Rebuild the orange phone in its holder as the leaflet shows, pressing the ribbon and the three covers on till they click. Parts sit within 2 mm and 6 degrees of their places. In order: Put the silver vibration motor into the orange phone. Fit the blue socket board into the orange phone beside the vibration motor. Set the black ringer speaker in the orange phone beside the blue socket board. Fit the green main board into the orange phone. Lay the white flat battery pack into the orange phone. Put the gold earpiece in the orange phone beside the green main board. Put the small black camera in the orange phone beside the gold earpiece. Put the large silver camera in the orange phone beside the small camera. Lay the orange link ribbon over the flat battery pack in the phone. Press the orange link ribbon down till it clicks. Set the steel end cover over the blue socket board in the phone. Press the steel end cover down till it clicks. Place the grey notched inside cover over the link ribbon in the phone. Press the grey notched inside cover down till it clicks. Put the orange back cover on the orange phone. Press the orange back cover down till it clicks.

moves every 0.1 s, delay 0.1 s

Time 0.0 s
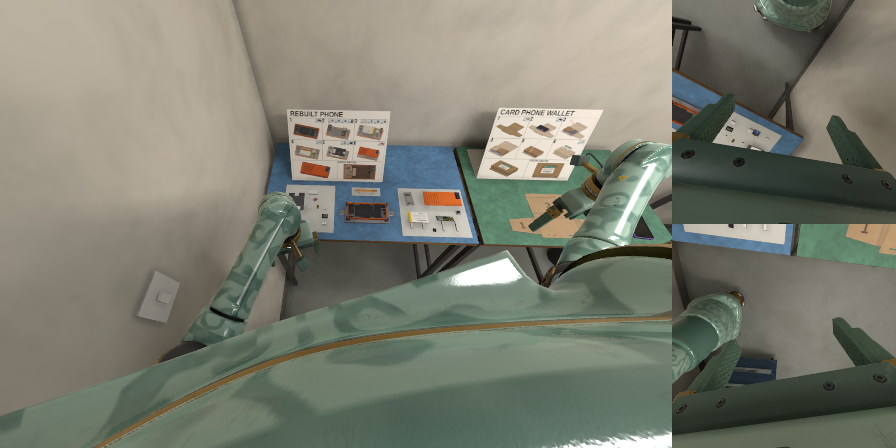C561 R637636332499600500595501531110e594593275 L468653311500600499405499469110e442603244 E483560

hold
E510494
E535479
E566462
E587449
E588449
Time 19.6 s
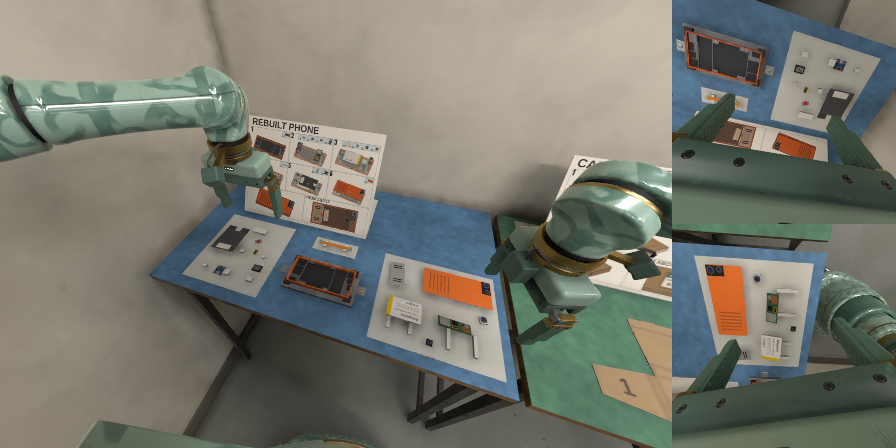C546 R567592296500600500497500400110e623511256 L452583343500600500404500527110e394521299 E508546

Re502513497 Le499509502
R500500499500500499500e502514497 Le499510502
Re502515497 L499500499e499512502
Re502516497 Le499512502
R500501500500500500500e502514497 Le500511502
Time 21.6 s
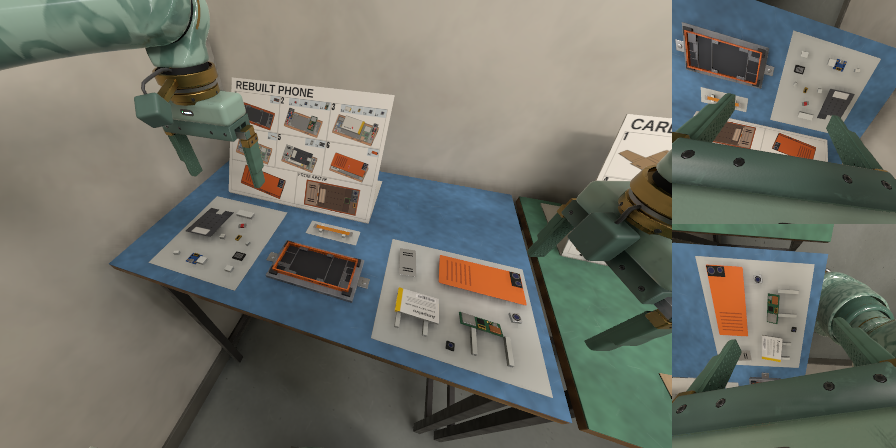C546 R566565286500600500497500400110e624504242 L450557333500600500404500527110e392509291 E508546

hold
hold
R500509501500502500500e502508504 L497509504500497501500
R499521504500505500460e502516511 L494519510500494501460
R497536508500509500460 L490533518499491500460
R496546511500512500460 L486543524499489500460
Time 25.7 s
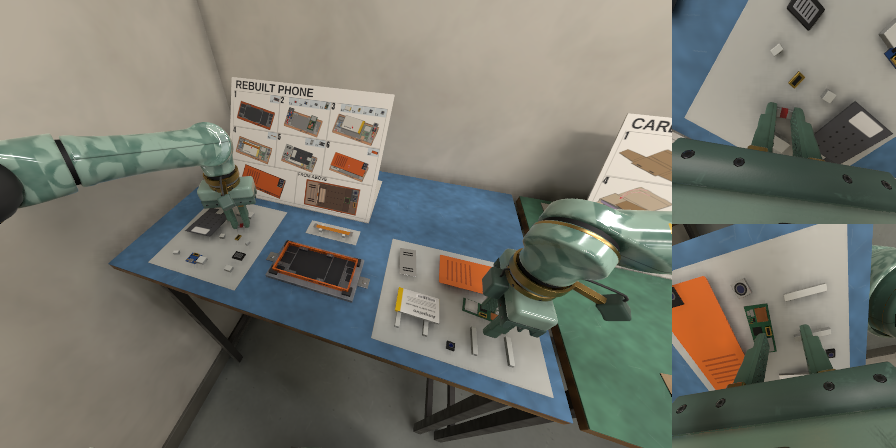C546 R564603293500600499467500406038e622521259 L436609355499600500401499484019e395536298 E508546

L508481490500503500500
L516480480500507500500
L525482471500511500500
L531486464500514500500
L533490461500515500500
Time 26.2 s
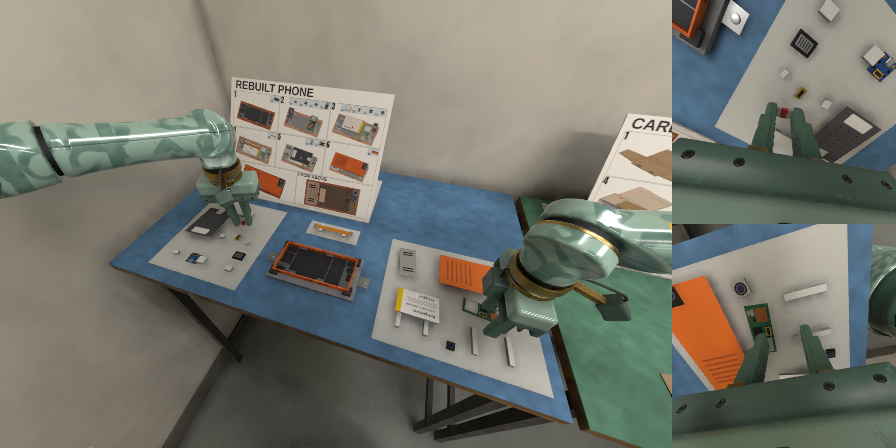C546 R564603293500600499467500406038e622521260 L442600348500600500400500494019e393531297 E508546

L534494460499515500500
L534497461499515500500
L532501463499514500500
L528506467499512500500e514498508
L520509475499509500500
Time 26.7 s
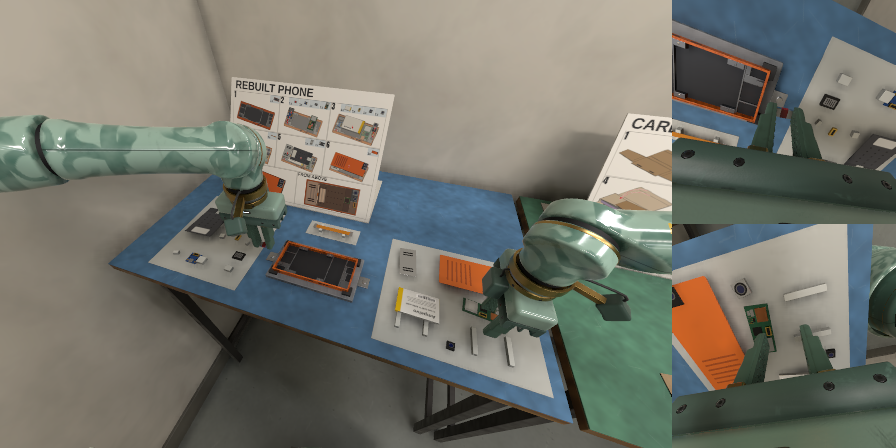C546 R564603293500600499467500406038e622521260 L460597329499600501402499520019e395528299 E508546

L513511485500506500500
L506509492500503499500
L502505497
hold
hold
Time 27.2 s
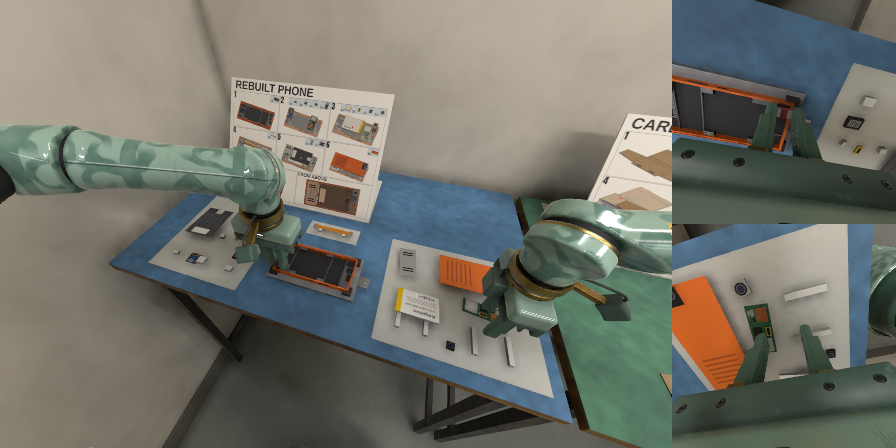C546 R564603293500600499467500406038e622521260 L466602322499600500404499530019e399530301 E508546

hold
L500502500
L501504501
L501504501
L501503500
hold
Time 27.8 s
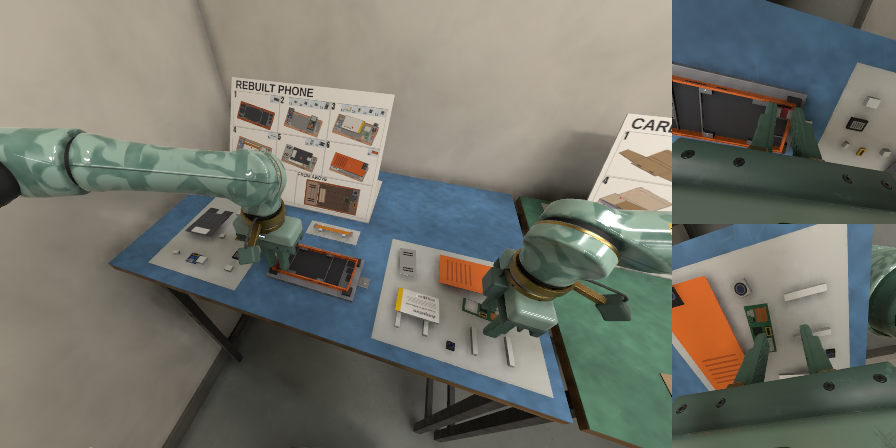C546 R564603293500600499467500406038e622521260 L466603322500600500404500529019e399531301 E508546

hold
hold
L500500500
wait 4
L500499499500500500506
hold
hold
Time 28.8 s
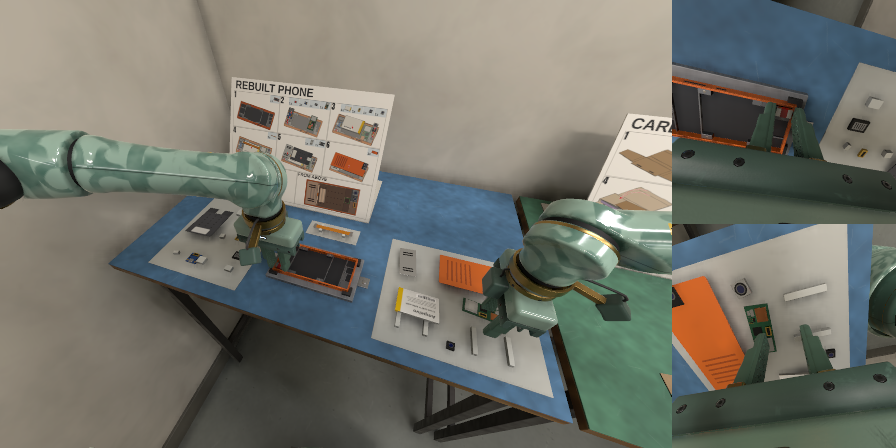C546 R564603293500600499467500406038e622521260 L467604322500600500404500529025e399531301 E508546

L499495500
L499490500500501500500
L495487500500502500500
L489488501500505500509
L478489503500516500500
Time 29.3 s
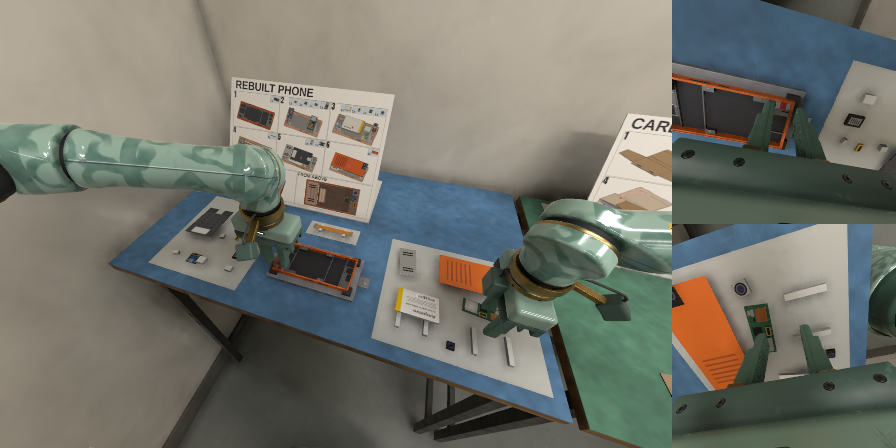C546 R564603293500600499467500406038e622521260 L466600322500600500405500531025e398529300 E508546

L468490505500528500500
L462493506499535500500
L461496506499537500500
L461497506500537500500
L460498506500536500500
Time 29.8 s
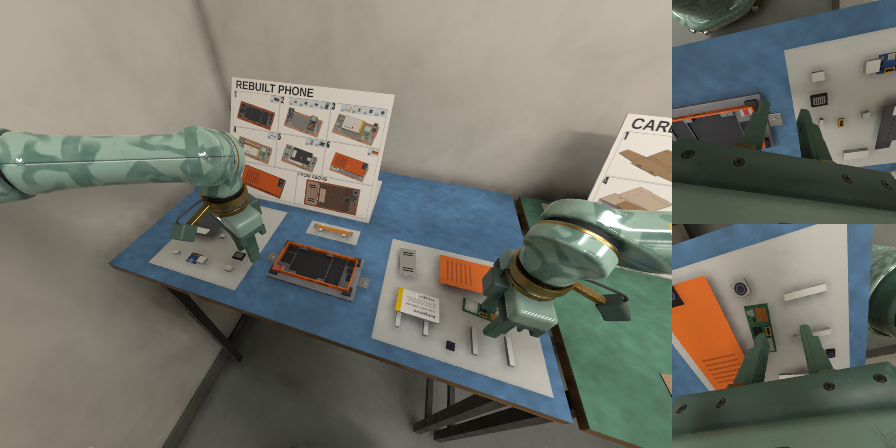C546 R564603293500600499467500406038e622521260 L450596325500600500430500571034e386531292 E508546

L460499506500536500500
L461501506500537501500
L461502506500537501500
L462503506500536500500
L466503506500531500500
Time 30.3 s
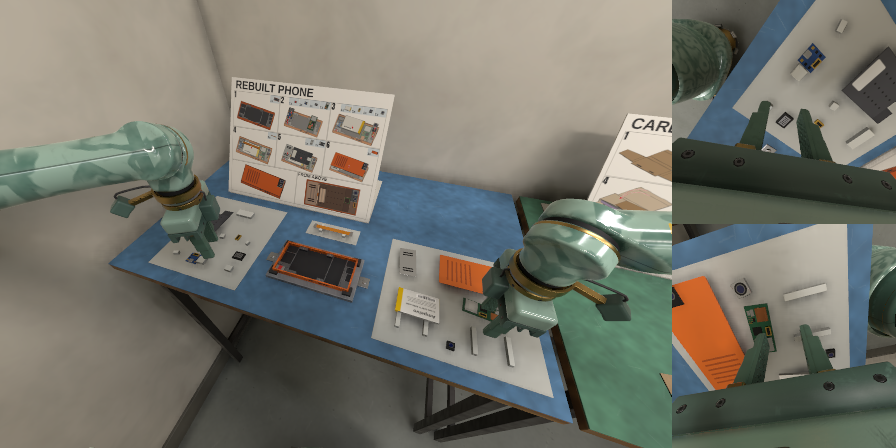C546 R564603293500600499467500406038e622521260 L429596328499600499488500599034e375535280 E508546

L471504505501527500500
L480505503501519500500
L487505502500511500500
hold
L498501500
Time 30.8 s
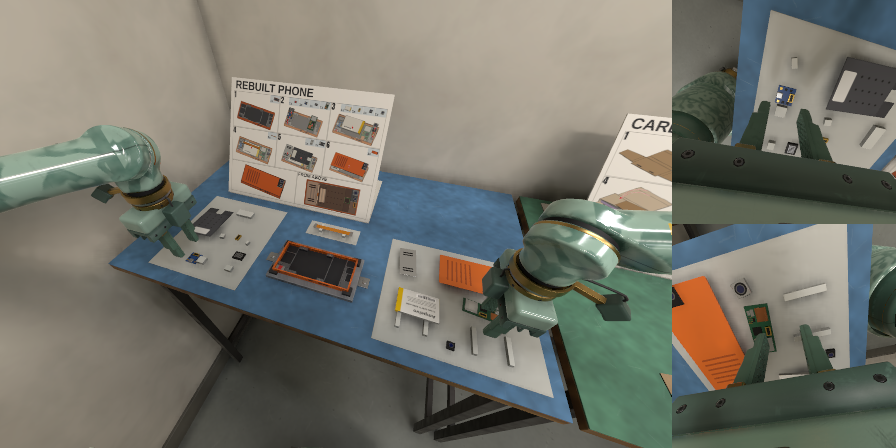C546 R564603293500600499467500406038e622521260 L416599330500600500529500596034e370538274 E508546

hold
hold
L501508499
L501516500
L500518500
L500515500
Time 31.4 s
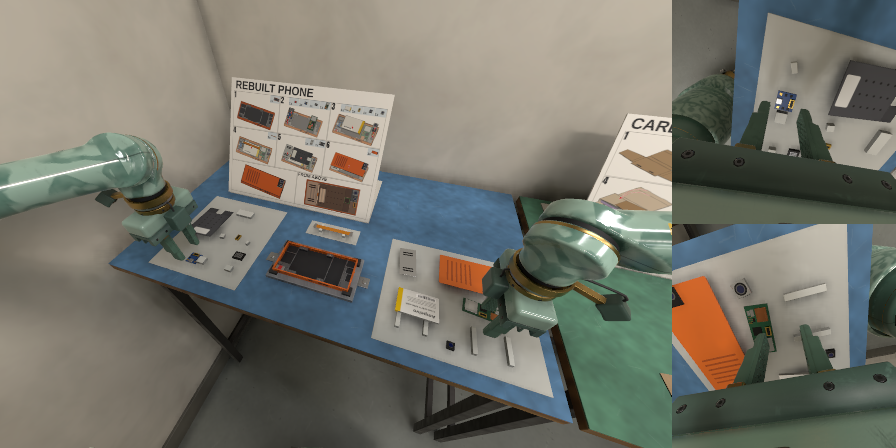C546 R564603293500600499467500406038e622521260 L415602330499600499529501596034e371539274 E508546

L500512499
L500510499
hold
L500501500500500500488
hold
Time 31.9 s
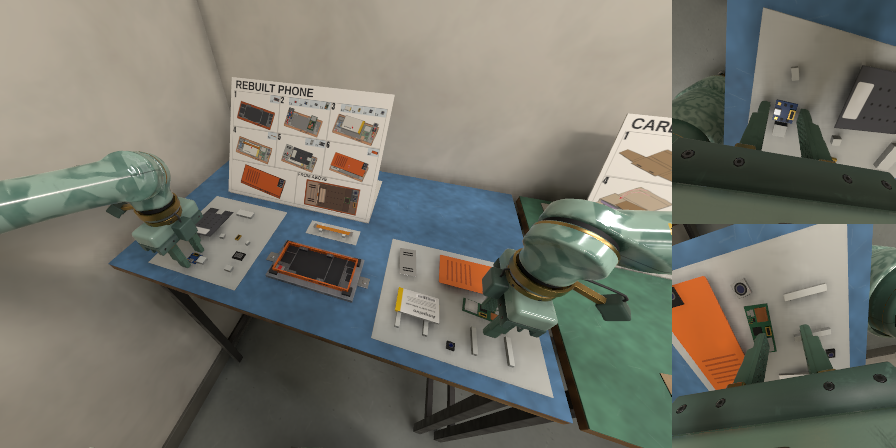C546 R564603293500600499467500406038e622521260 L415609330499600499529501596034e371541274 E508546

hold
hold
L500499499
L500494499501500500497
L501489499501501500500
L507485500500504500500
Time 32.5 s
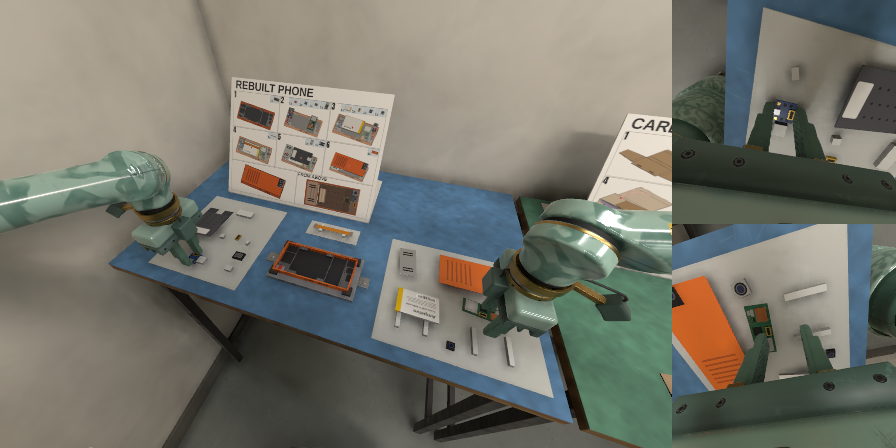C546 R564603293500600499467500406038e622521259 L415608330499600500529500596024e371541274 E508546

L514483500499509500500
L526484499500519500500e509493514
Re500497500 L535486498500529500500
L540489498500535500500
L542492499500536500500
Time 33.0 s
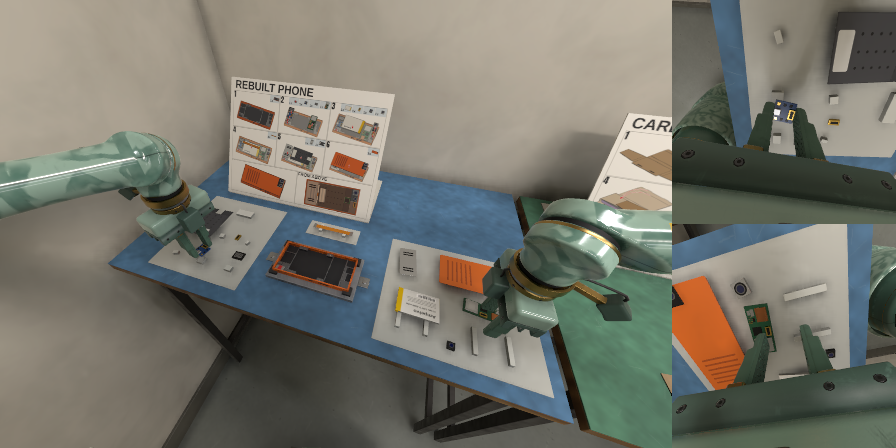C546 R564603293500600499467500406038e622521260 L425600330499600500553500585024e374538279 E508546

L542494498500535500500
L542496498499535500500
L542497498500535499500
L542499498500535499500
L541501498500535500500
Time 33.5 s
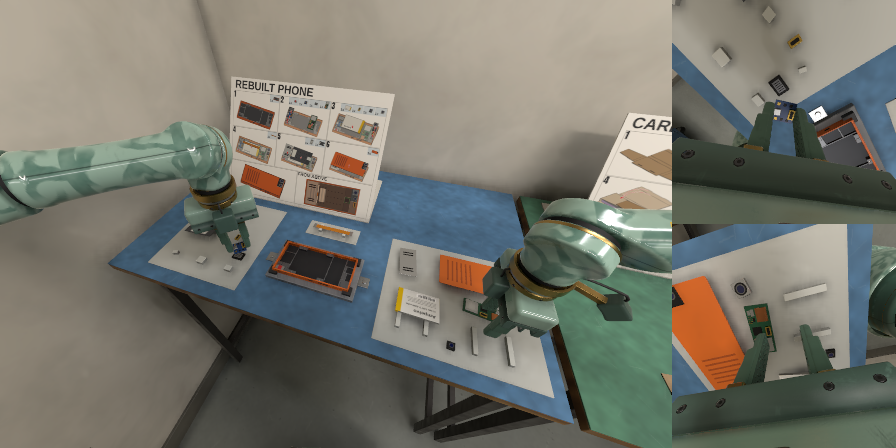C546 R564603293500600499467500406038e621520260 L447597329499600500593501536024e386539292 E508546

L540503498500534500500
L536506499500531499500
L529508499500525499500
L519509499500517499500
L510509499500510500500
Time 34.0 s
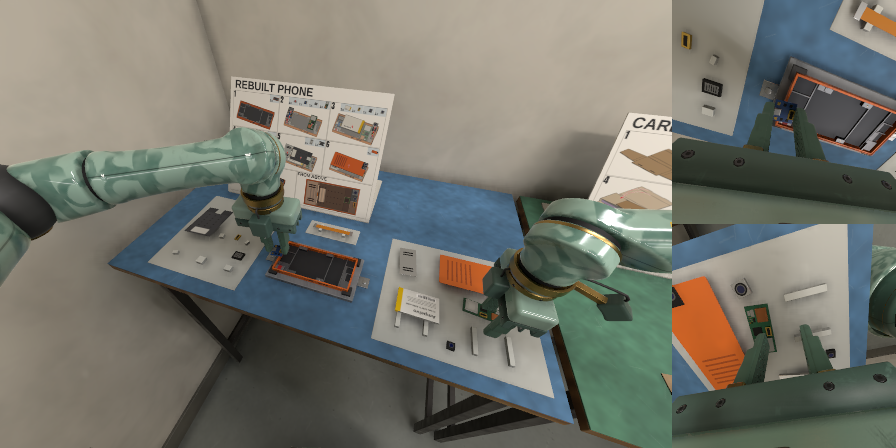C546 R564603293500600499467500406038e621520260 L466599329499600500598501479024e400543301 E508546

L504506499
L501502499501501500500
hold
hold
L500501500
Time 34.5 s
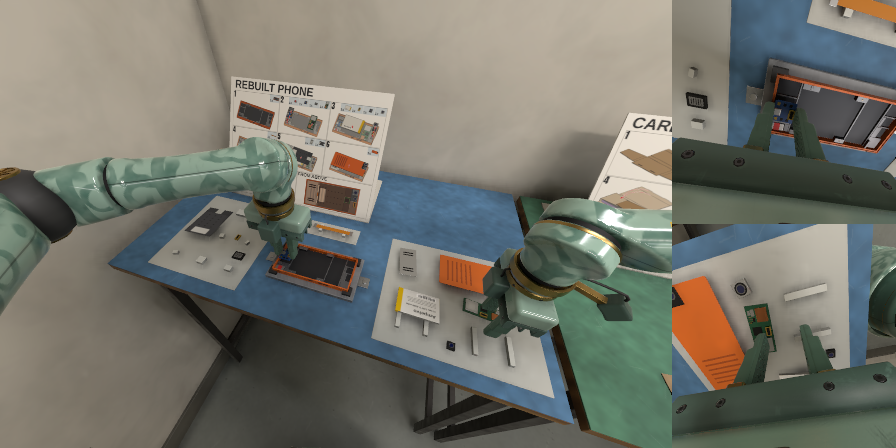C546 R564603293500600499467500406038e621520260 L469602329499600500595501470024e402546302 E508546

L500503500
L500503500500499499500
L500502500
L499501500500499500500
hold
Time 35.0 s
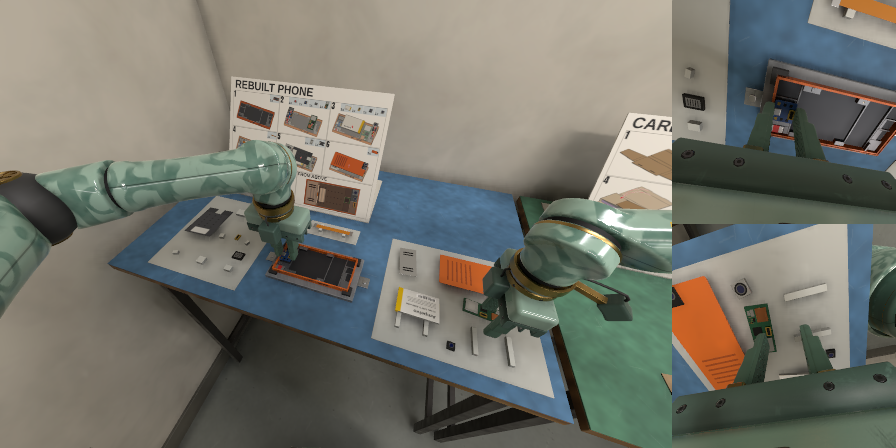C546 R564603293500600499467500406038e621520260 L469603329500600500596500471024e402547302 E508546

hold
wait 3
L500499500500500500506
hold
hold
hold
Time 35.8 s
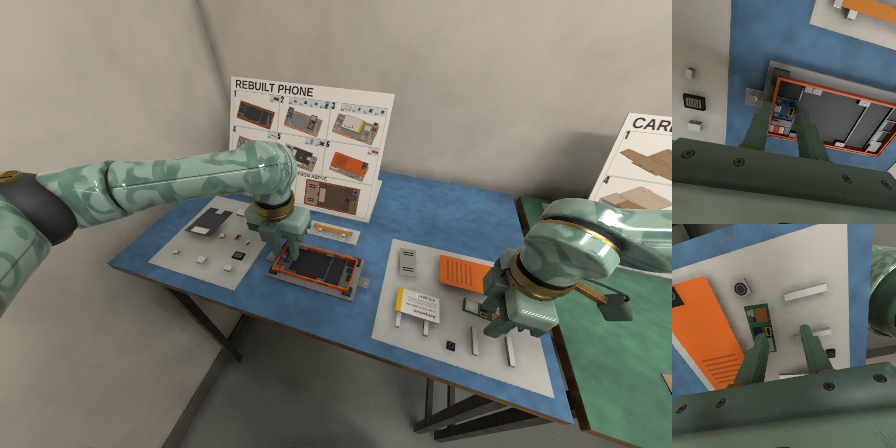C546 R564603293500600499467500406038e621520260 L469603329500600500596500471030e402547302 E508546

L500499499
L500495499
L499490499
L492485500
L482483501500500500504
L464485504
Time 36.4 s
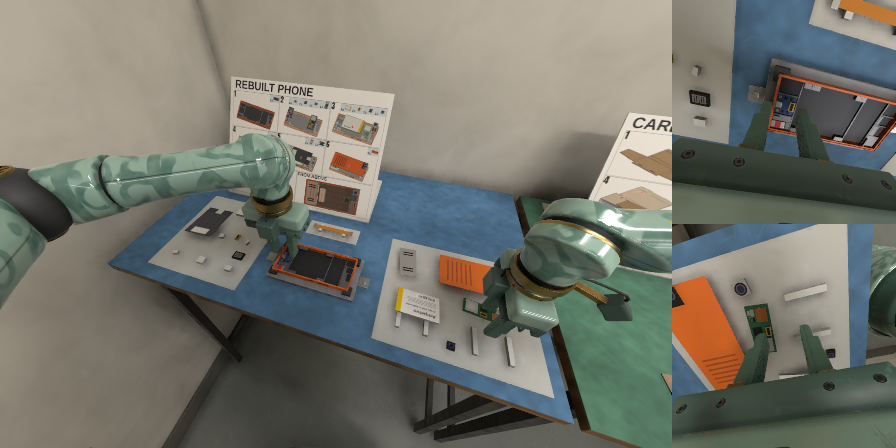C546 R564603293500600499467500406038e621520260 L468600329500600500596500471030e401544301 E508546

L449491505
L447498505
L454503504
L468506503
L480508502
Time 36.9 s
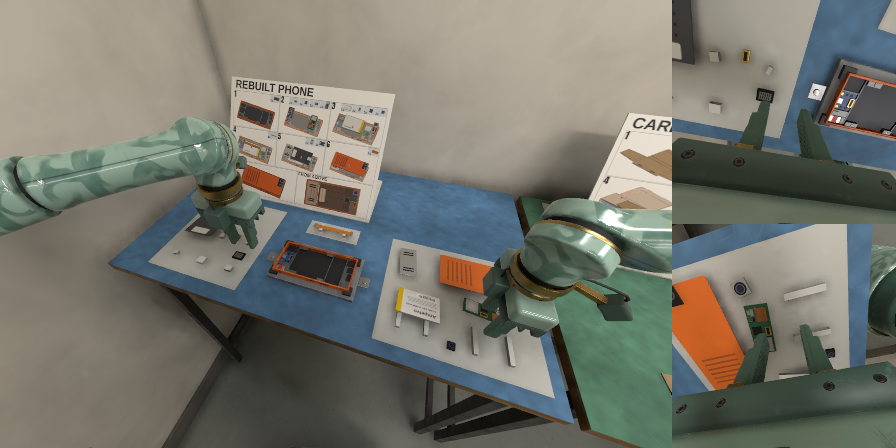C546 R564603293500600499467500406038e622520260 L446596331500600500596500471034e385543291 E508546

L490506500
hold
hold
hold
L501508500
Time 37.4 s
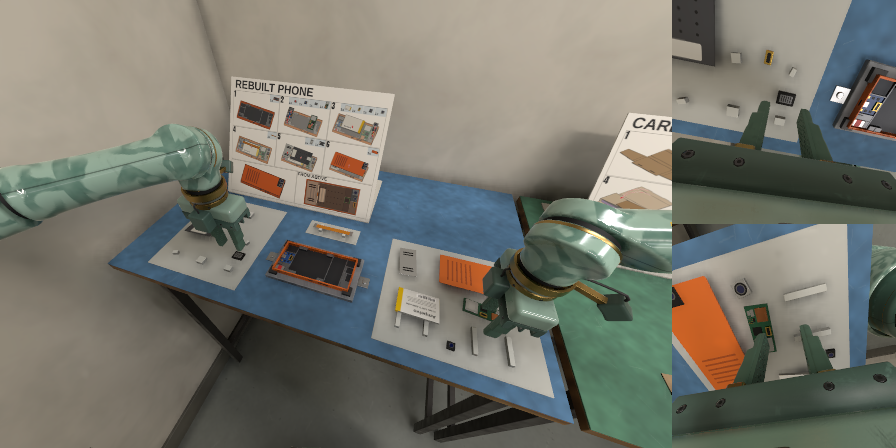C546 R564603293500600499467500406038e621520260 L440599331500600500596500471034e382544288 E508546

L501516500
L501518499
L501515499
L501513500
L501510500
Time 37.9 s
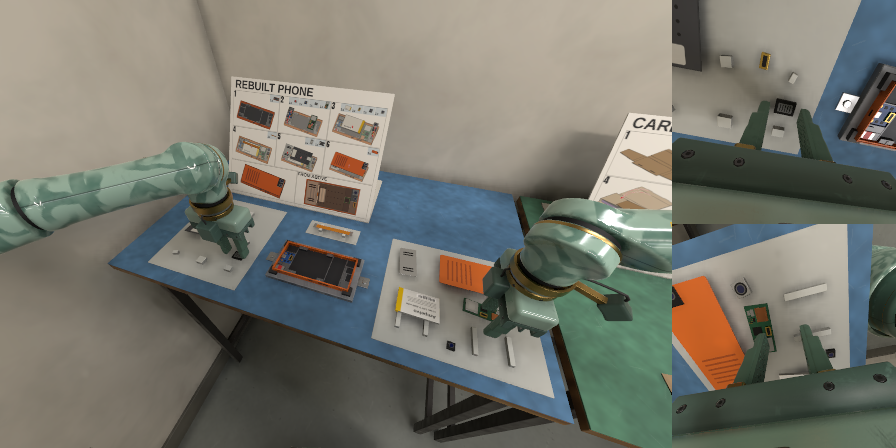C546 R564603293500600499467500406038e621520260 L440606331499600500596500471034e383547288 E508546

hold
L500501499
hold
L500500500500500500488
L500499500
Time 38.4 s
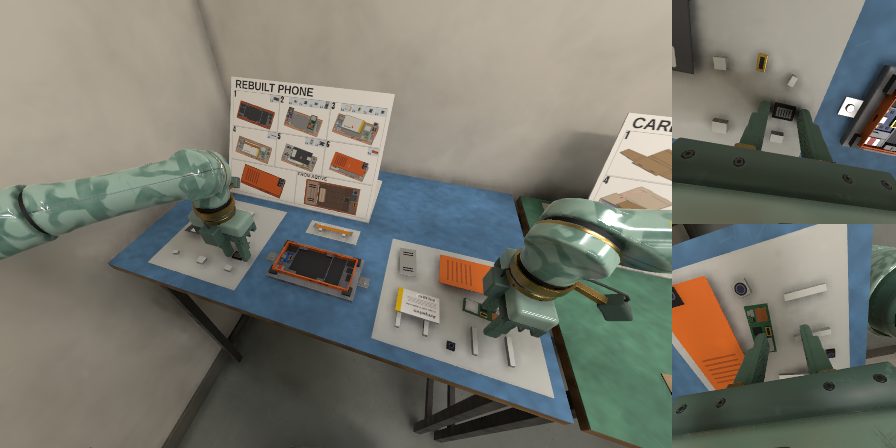C546 R564603293500600499467500406038e621520260 L441608331499600500596501471034e383549288 E508546

hold
hold
L500497499
L500492500
L503486500
L509480501
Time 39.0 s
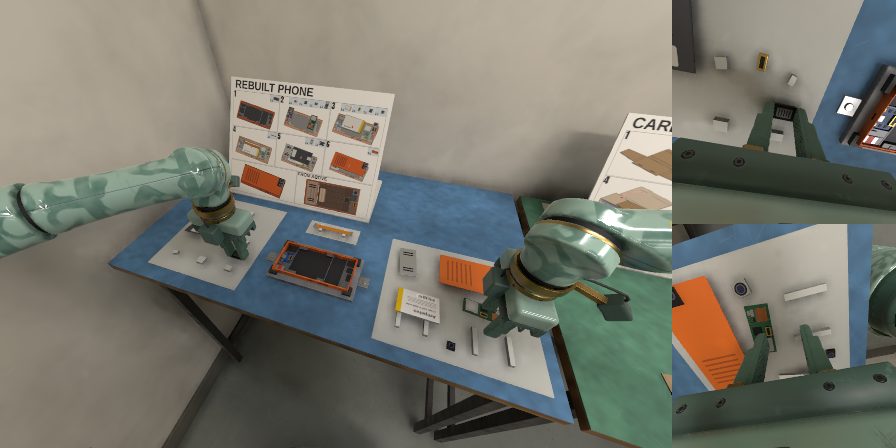C546 R564603293500600499467500406038e621520260 L441607331499600500596500471025e383548288 E508546

L521479502
L534481503
L543487504
L546493504
L544499504500501500500
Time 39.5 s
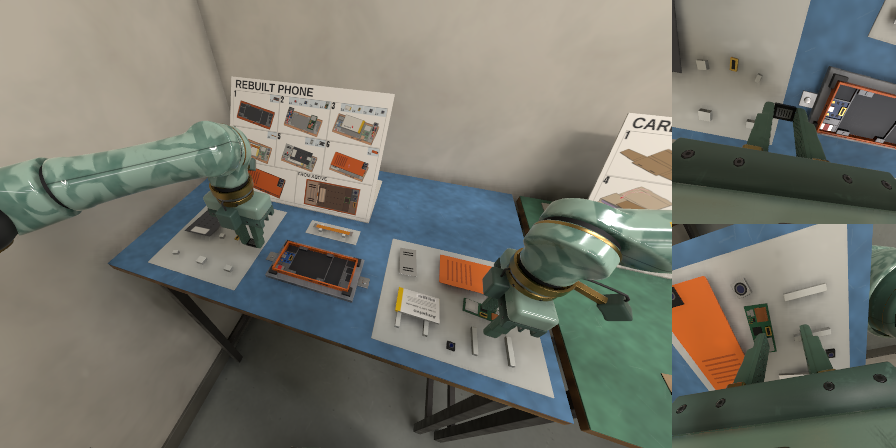C546 R564603293500600499467500406038e621520260 L454598333500600500596500471025e392544296 E508546

L538505503
L527509502
L516512501
L507509500
L502505499
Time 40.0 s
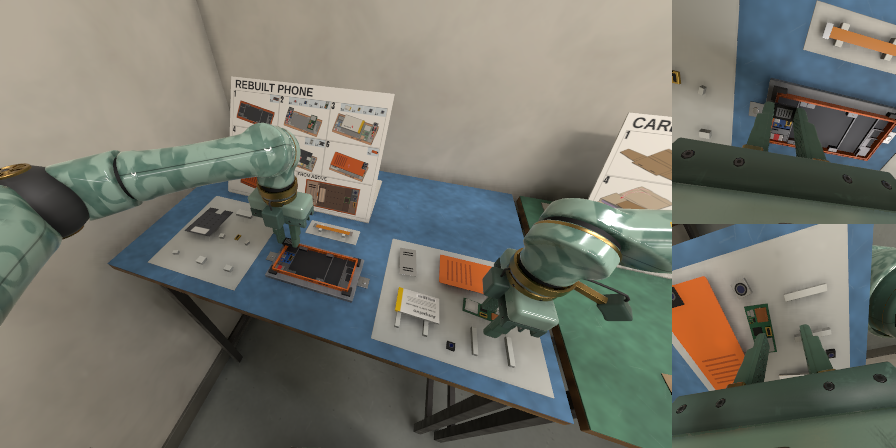C546 R564603293500600499467500406038e621520260 L471601335499600500596501470025e406546303 E508546

hold
hold
hold
L500501499
L500502499
L500503499
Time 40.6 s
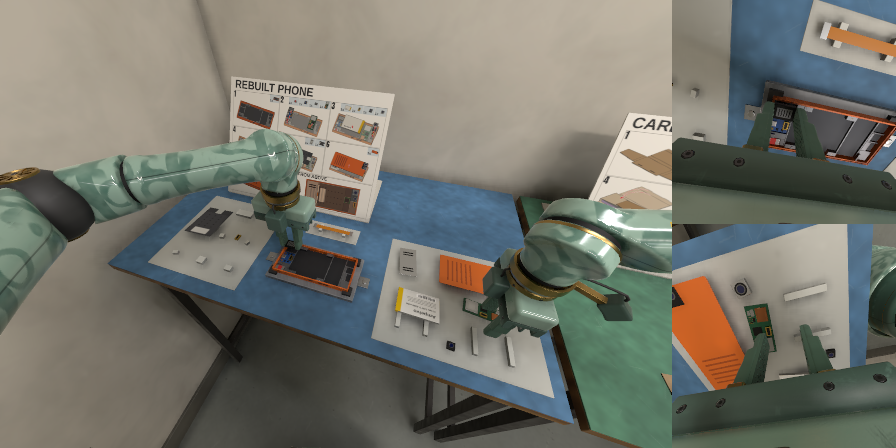C546 R564603293500600499467500406038e621520260 L471602335500600500596500470025e406547303 E508546

hold
L499501499
hold
hold
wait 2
R503488507500503500500 L500500500500500500506
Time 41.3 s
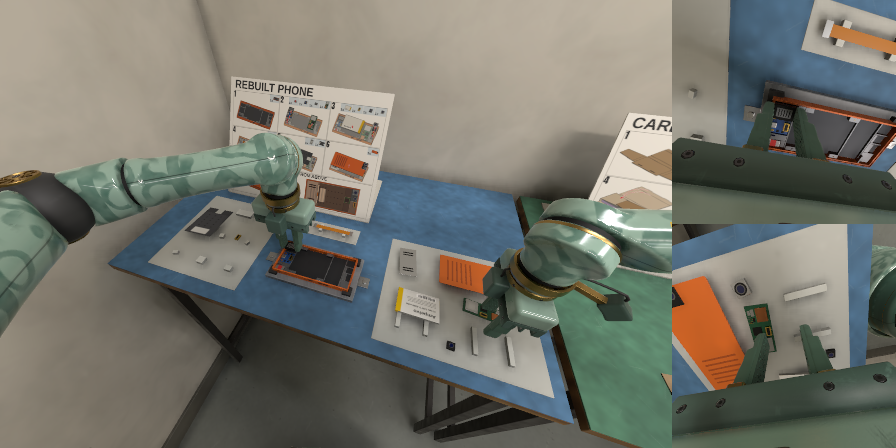C546 R564603293500600499467500406038e621520260 L471603335500600500596500470025e406548303 E508546

R506480513500506500500 L500499500
R508489516501506500500 L500494500
R507504514501505500500 L499489500
R504507509500503500500 L495486504
L488484510500500500488
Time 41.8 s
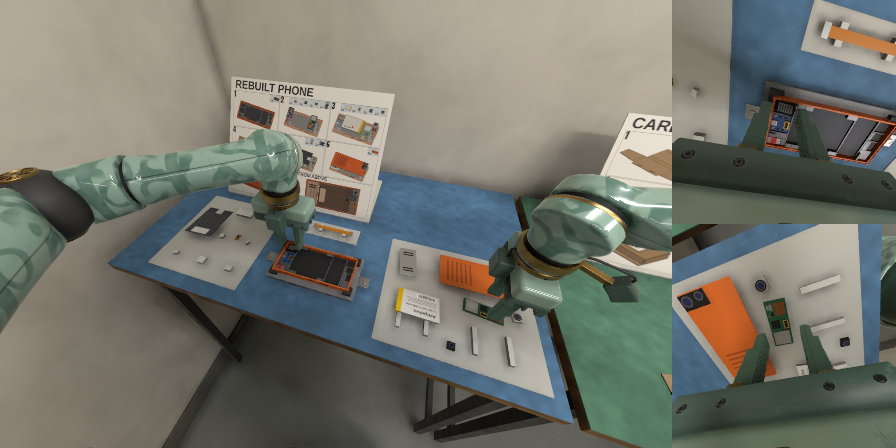C546 R566599299500600500459500409038e621519259 L471601335500600500596500470031e406546303 E508546

R500500500 L475483521
L463484530500501500500
L457488536500502500500
L456493536
L461496532500501500500
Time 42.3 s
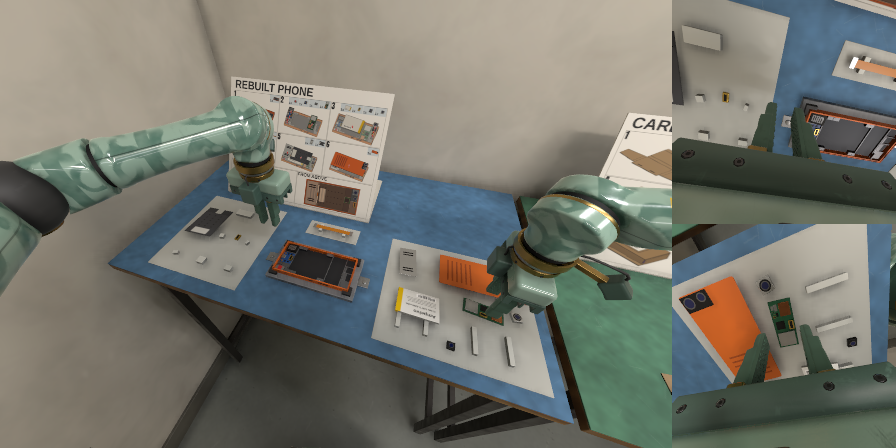C546 R567600300500600500459500409038e621519260 L457594347500600500595500469019e400543301 E508546

L467498527500501500500e498498498
L476501520e500498499
L485503513
L492503506501501501500
hold
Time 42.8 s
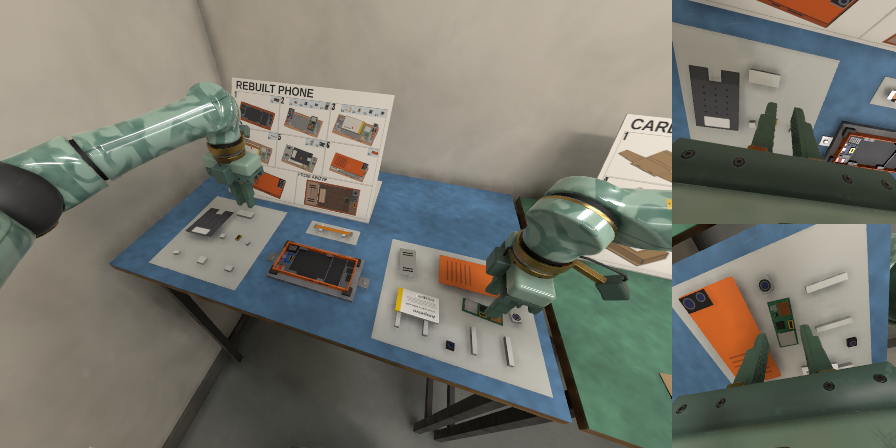C546 R567601300500600500459500409038e621520260 L441594359500600499595499468019e399543301 E508546

hold
hold
hold
L507497493500499500481
L515494484
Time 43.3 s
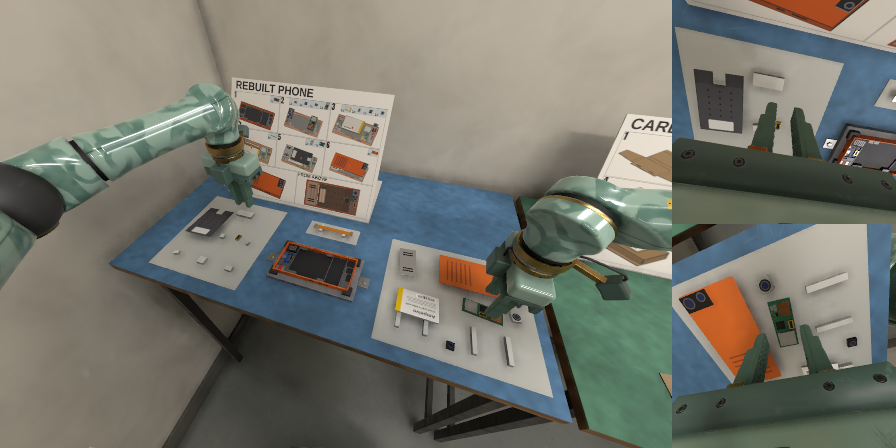C546 R567601300500600500459500409038e621520260 L440594360499600500594500467019e399543301 E508546

R500499499 L527495473
L535500464500499500500
L541505459
L541507458500498500500
L536507463
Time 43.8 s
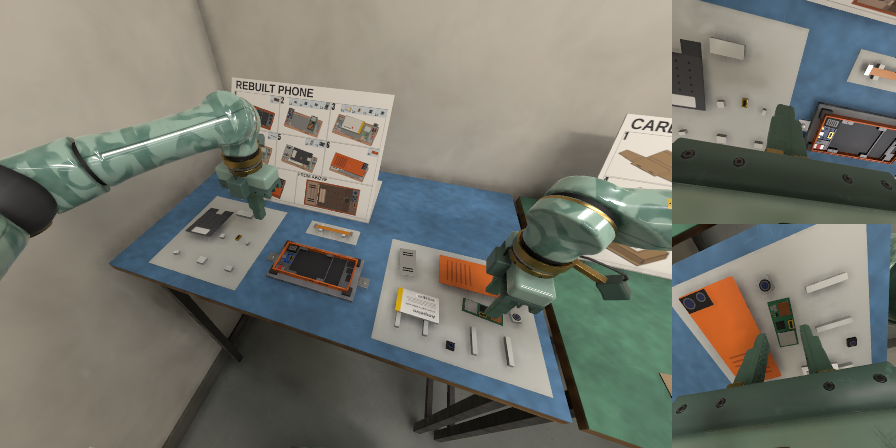C546 R567600300500600500459500409038e621520260 L455594346499600500595501469000e399542301 E508546

L530506469
L523504477499499499500
L515503484
L507502492
hold
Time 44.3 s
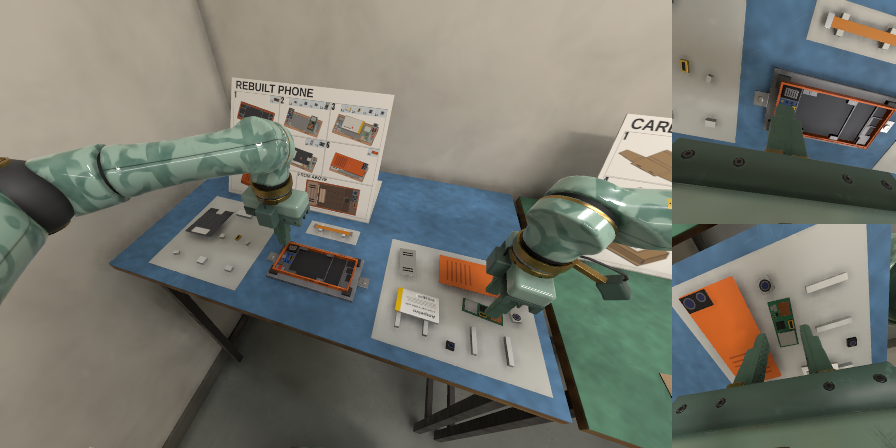C546 R567600300500600500459500409038e621520260 L469597333499600500596501471000e403543303 E508546

hold
L500499499
L500498499
L500494500
L499490501
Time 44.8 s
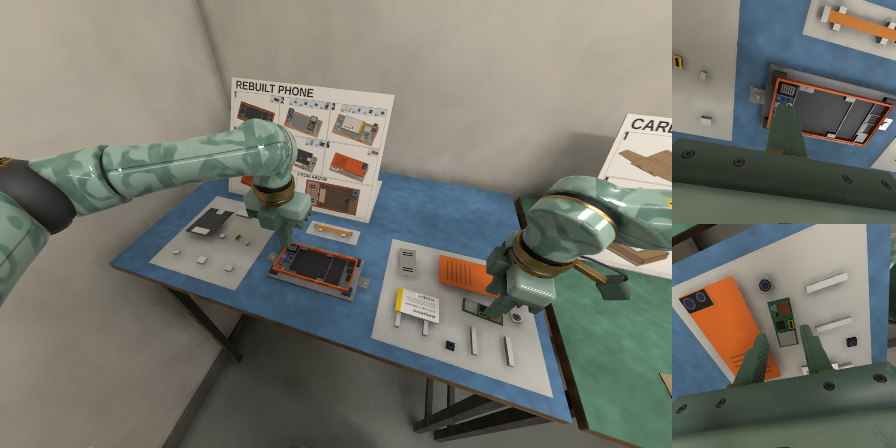C546 R567600300500600500459500409038e621520260 L470597331500600500596500471000e403543303 E508546

L494487506
L487486512500501500518
L475489525
L464494536500501500500
L458499541500501500500
